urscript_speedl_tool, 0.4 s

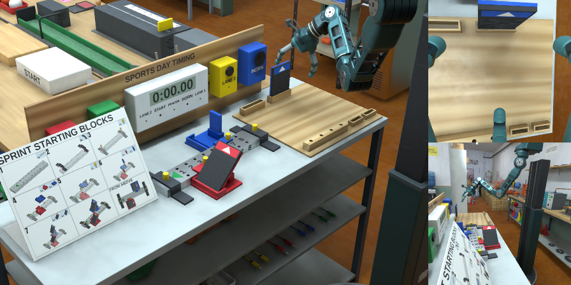R 302 913 2043, -15 88 44, 97 5 23, 132, tips 0 -74 152, 64 37 152, -64 37 152. Base. Camera 1132, 0 53 85, 100 0 0

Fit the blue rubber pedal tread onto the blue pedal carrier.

speedl(in_tool([-0.015, 0.002, 0.031, 0.00, 0.00, 0.00]), a=5)
rq_move(27)
set_thumb([0.000, 0.000, 0.000])
set_index([0.000, 0.000, 0.000])
set_middle([0.000, 0.000, 0.000])
set_base([0.000, 0.000, 0.000])
